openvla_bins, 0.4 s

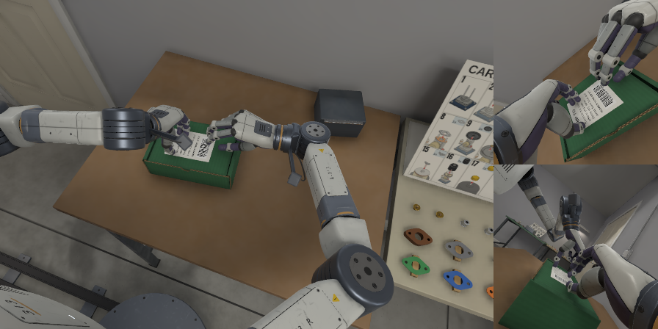R -70 -53 730, -80 17 57, -58 -46 -67, 26, tips 15 26 125, 24 67 125, 6 67 125, -10 40 66, -21 39 59. L -169 -59 754, 1 46 89, -29 85 -44, 42, tips 11 -17 124, 24 -73 126, 6 -74 125, -10 -40 66, -22 -39 60. Camera 1513, 1 -49 -87

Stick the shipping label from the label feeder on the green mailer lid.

128 128 129 128 128 128 70 128 128 128 128 128 128 128 128 128 128 128 128 128 128 128 128 128 128 128 128 128 107 133 126 128 128 128 128 128 128 128 128 128 128 128 128 128
